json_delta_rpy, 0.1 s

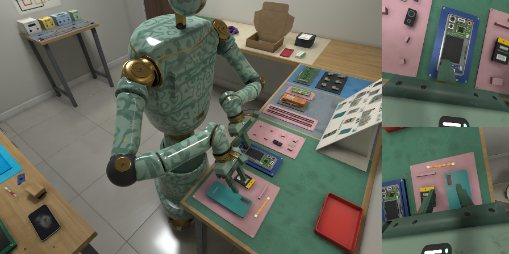R 472 -211 79, 50 2 -87, 4 -100 0, 50. L 392 19 35, 50 -1 -87, 0 -100 1, 0. Base. Camera 629 -642 752, -48 57 -67, 79 61 -4

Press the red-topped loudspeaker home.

{"left": {"position": {"x": -0.3, "y": -0.2, "z": -2.2}}}
